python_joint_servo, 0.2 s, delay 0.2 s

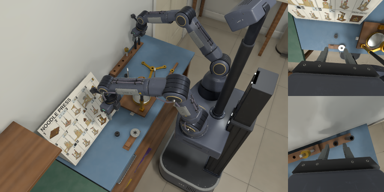R joints -6 52 -23 61 -5 46 9, 685 -303 916, 33 -9 -94, -26 -97 0, 44. L joints -2 13 -18 91 -16 71 -10, 431 363 1034, -1 0 -100, -1 -100 0, 51. Torso joints 498. Base. Camera -28 857 2077, 29 -51 -81, -87 -48 -1
right.servo_j([-0.106, 0.911, -0.409, 1.066, -0.086, 0.805, 0.158])
right.gripper.move(0.044)
left.servo_j([-0.042, 0.235, -0.309, 1.596, -0.285, 1.246, -0.179])
left.gripper.move(0.051)
torso.move(0.498)
base.move(0.000, 0.000, 0.000)

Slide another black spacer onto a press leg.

right.servo_j([-0.059, 1.004, -0.393, 1.006, -0.074, 0.765, 0.150])
left.servo_j([-0.042, 0.234, -0.309, 1.597, -0.285, 1.246, -0.179])
